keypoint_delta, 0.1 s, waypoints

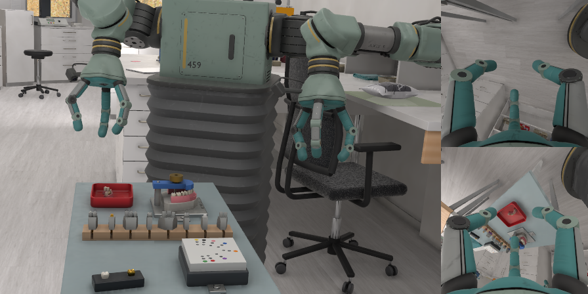R -234 253 1211, -2 94 -33, 86 18 48, 69, tips 0 -43 146, 37 21 147, -37 22 146. L 207 258 1121, 0 94 -33, -65 25 72, 70, tips 0 43 147, 37 -21 147, -37 -22 147. Base. Camera 381, 1 22 97, 100 -6 0

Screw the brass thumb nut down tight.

done
